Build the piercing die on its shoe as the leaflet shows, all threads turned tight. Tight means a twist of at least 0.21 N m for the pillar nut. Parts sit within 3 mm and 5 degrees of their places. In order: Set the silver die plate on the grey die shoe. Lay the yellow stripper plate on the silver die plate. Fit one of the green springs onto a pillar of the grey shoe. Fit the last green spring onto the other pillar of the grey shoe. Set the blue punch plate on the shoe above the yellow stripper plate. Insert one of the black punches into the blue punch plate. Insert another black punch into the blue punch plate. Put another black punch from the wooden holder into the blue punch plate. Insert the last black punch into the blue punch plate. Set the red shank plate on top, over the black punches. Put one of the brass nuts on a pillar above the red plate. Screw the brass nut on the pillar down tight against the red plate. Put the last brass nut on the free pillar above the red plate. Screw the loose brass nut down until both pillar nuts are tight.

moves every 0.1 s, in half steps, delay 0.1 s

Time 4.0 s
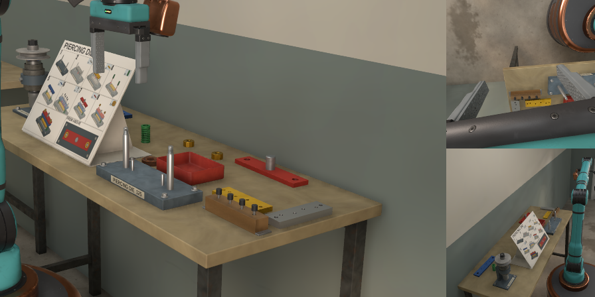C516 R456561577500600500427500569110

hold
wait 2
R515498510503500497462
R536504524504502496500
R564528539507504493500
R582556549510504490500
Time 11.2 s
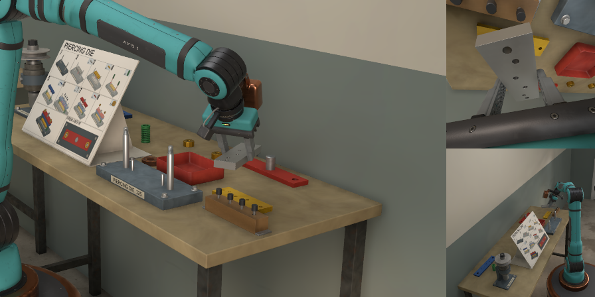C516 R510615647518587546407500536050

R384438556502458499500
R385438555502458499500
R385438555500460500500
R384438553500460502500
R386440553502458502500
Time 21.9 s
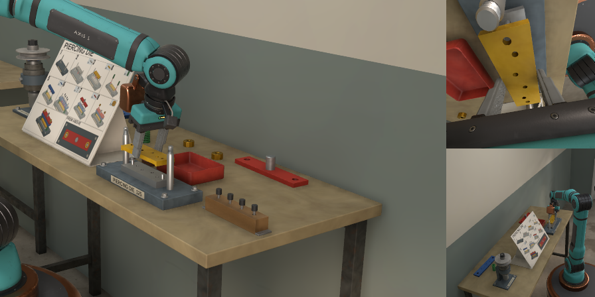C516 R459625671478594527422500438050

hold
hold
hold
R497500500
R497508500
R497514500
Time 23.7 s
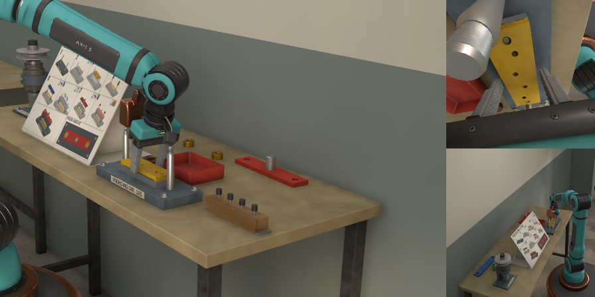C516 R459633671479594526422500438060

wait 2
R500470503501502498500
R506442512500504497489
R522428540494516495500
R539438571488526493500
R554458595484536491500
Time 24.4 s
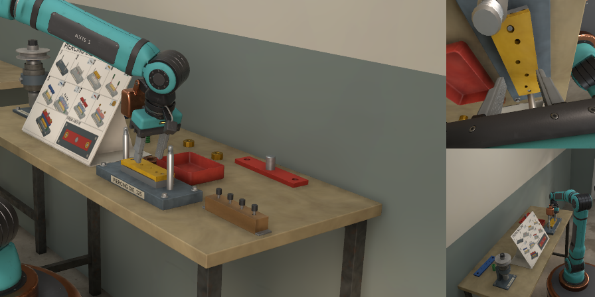C516 R460626673481594526420500440049

R556472606485540490500
R554482609483542490500
R548484608482542491500
R542486608482542492500
R536484607483542494500
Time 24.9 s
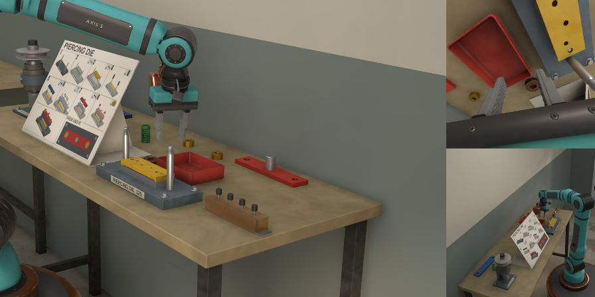C516 R472620695493598517406499466049

R528484604483542495500
R520484603480542496500
R511486603480542497500
R501486602480542498500
R488484602482542500500
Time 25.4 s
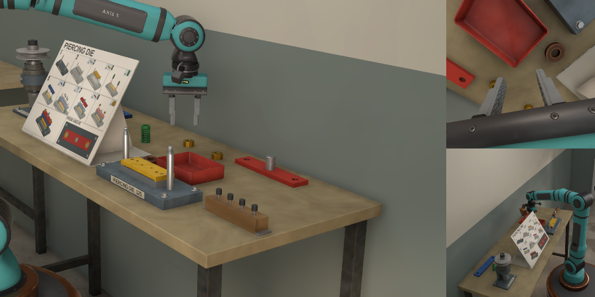C516 R479617718499600502400499498049

R478484599482542501500
R462484597482542504500
R450484596481540505500
R435484594481540507500
R423484595482542508500
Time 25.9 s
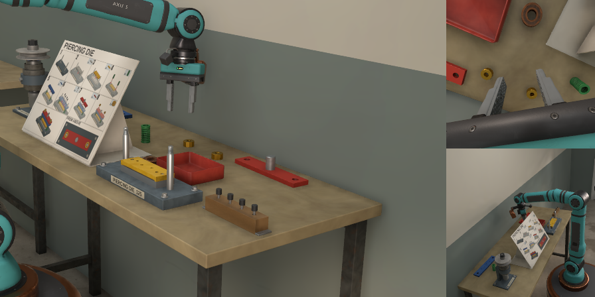C516 R473613740496599488405500530049

R415482592482542509500
R412486591483542510500
R414502589485540510500
R420524583489538512500
R439550563493528510500
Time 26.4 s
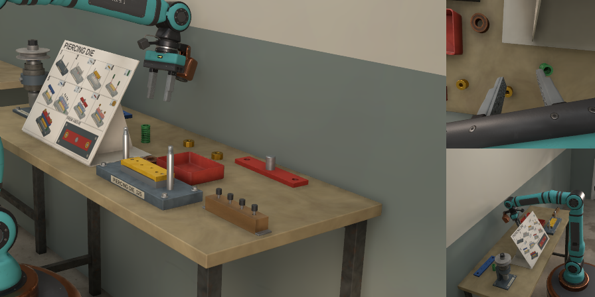C516 R456611761485596477418501558049

R462562538493518508500
R482558516
R491542505500504503500
R496522498
hold
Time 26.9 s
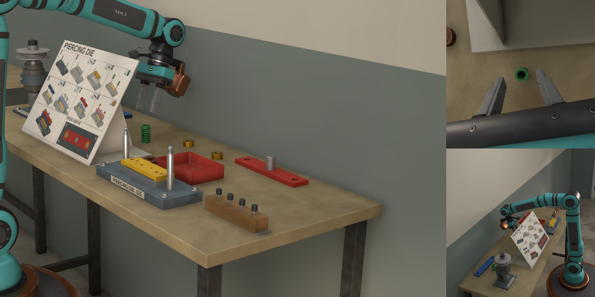C516 R447622770477594474427501569049

hold
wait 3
R499500499
hold
hold
hold
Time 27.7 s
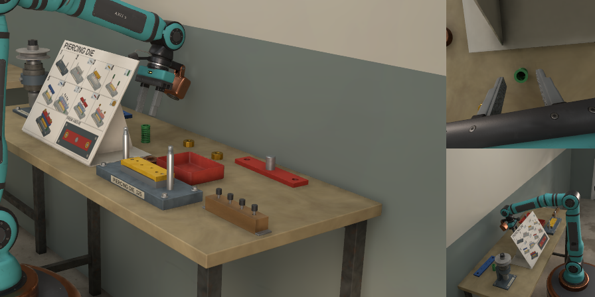C516 R447624770476594475427500569049

R501518499
R503538497
R503552497
R500552497
R499542499
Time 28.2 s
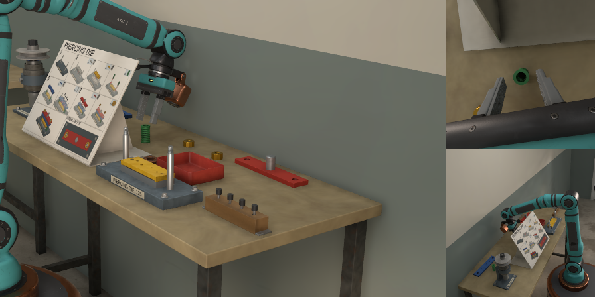C516 R448631770476594475427500569049

R499530499
R499514499
R499504499
hold
hold
R499498499500500500460
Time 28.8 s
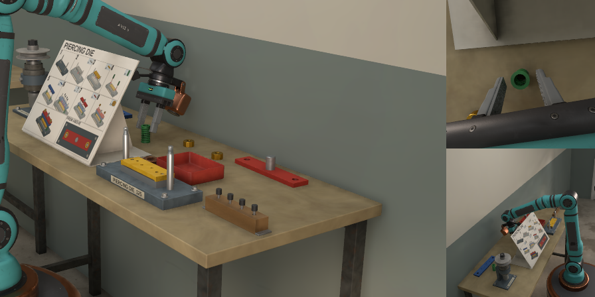C516 R448636769476594475427500569049

R499498499500500500460
R499498499500500500460
R499498499500500500474
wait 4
R502468496
R506440486
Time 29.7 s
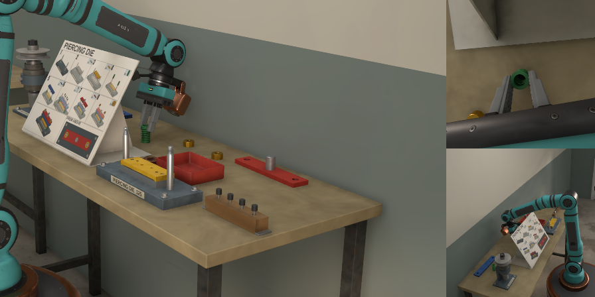C516 R448636769476594475427500569026

R522422457501502499500
R539426425
R552442398500504500500
R560454387
R560462381497504500500
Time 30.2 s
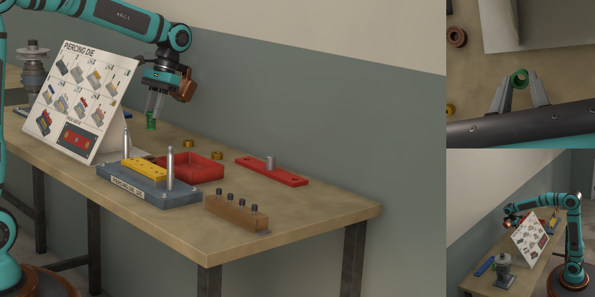C516 R454623759476594476428499570026

R559466377497504500500
R554466376499504499500
R550464375499504499500
R545464373499504499500
R541464373499504499500
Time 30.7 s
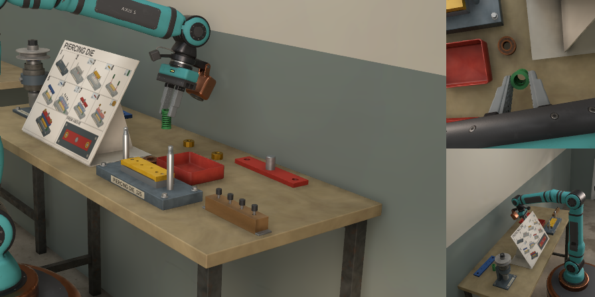C516 R467615732475594477431499572026

R537464370499504499500
R532464369499504499500
R524464367497504500500
R519464366497504500500
R509464366
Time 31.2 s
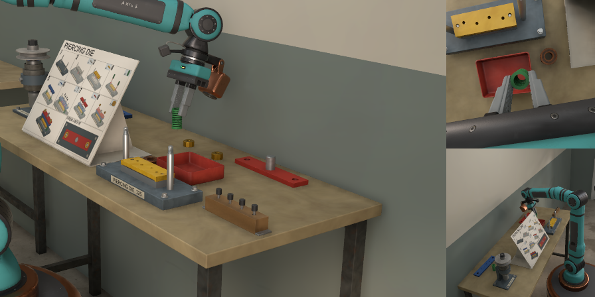C516 R475608704475594478433499575026

R503464364498504499500
R495464366498504499500
R491464366
R490464366497504500500
R490470372
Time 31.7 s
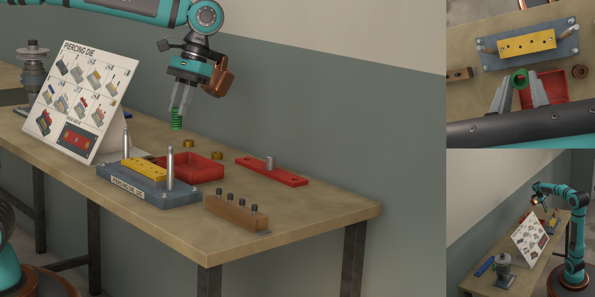C516 R476600674474594479436500577026

R491488389499504502500
R492510414
R496526448
R497530475
R498520493498500499500
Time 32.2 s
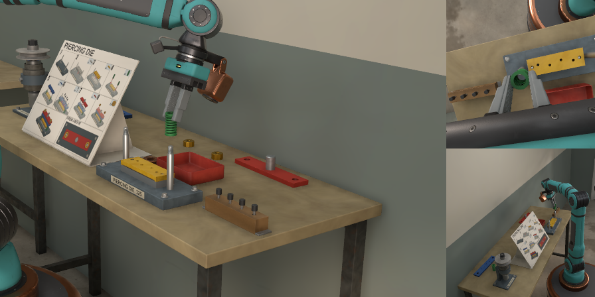C516 R474599652473594479438499578026

hold
R497500500
hold
hold
R497506500
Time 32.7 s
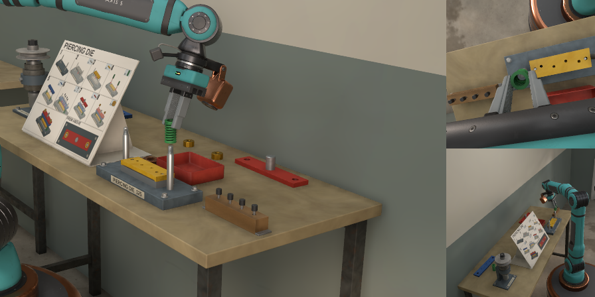C516 R474602651473594479438500578026

R497514500499500502500
R497520500
R500522500
R497526500
R497534500
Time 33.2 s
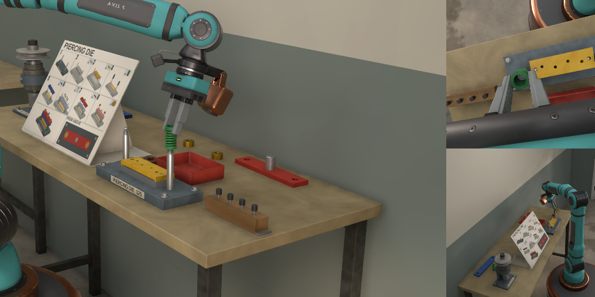C516 R475606651472594478438500578026

R497544500
R497552500
R497560500
R497564500
R497566500
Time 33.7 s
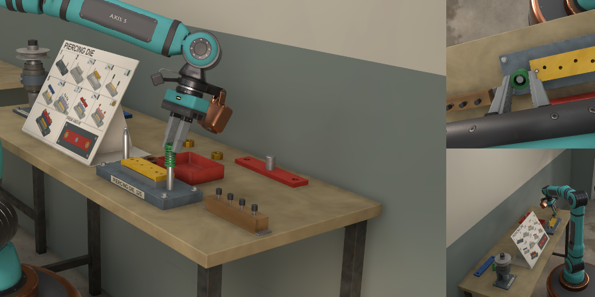C516 R474617651472594478438500578026

R498562499
R498550499
R498536499
R497518500
R497506500
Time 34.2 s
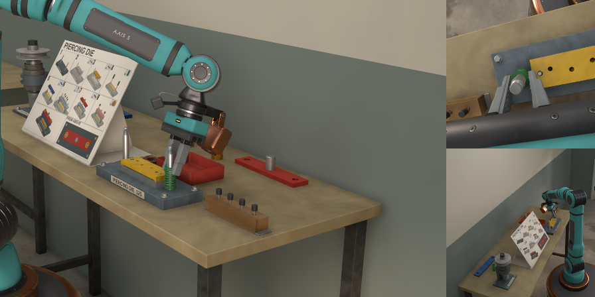C516 R474629651472594478438500578026

hold
hold
R497498500500500500511
hold
hold
hold
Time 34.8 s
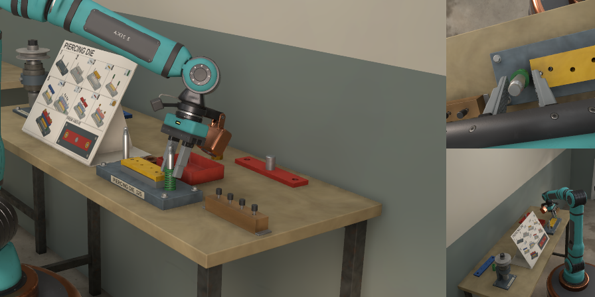C516 R474630651472594478438500578037

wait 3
R497468500
R497434500
R498396506
R499380517501500498512
R500382546
R499398576501498498500
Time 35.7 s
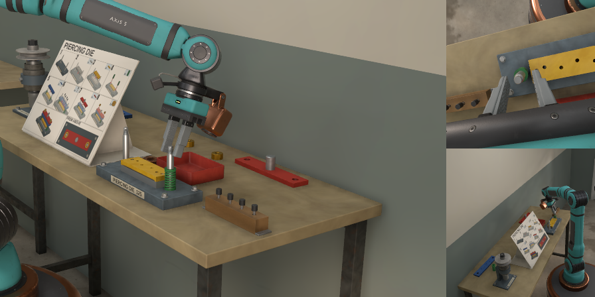C516 R474615652473594478438500578040

R499428607
R501456624500496500500
R503478633
R501486638503496500500
R497490641
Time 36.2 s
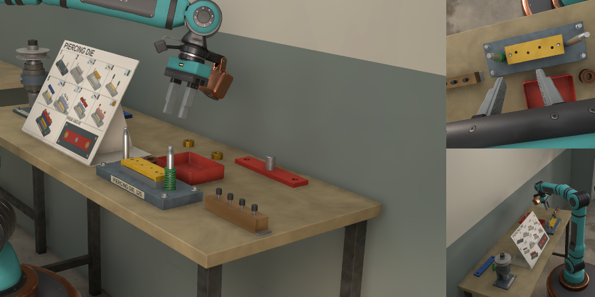C516 R475600674474594477436501577049

R492492640504496498500
R487496639503496497500
R481498639503494497500
R472502638503492500500
R467504637503492500500
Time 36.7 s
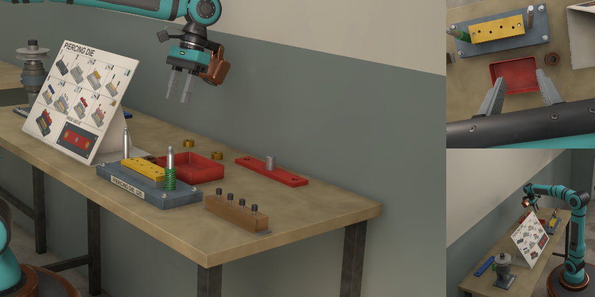C516 R474599705476595478434501575049

R459508633503492500500
R453508632504492498500
R446512628504490499500
R440514626504488499500
R434518621503488500500
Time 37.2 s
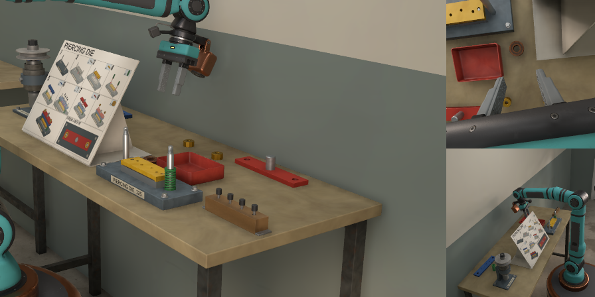C516 R465600734479595477428501570049

R427520618503488500500
R423522615503488500500
R421522614502486499500
R420522613503486500500
R419524613503486500500
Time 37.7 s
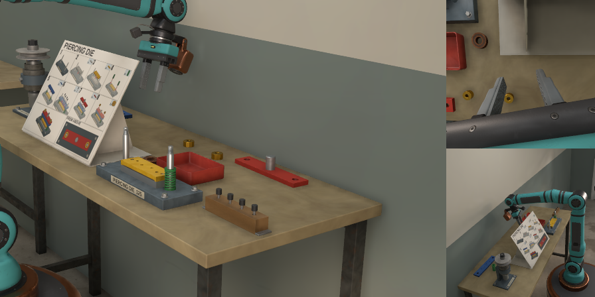C516 R450604760482595476422501562049

R419524612503486500500
R421524612503486500500
R422522612503486501500
R421522612501486502500
R419520612501484502500
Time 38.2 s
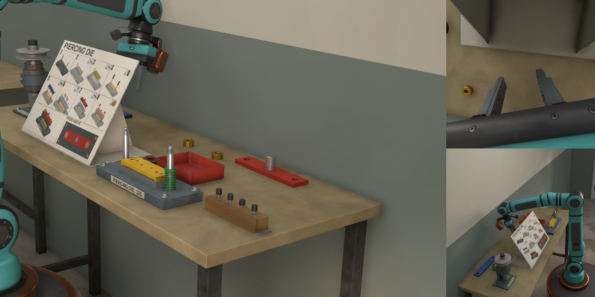C516 R433609784485596475415501553049

R420522613499484503500
R421522613499484503500
R422522613498486501500
R422522612498486501500
R422520612498484501500
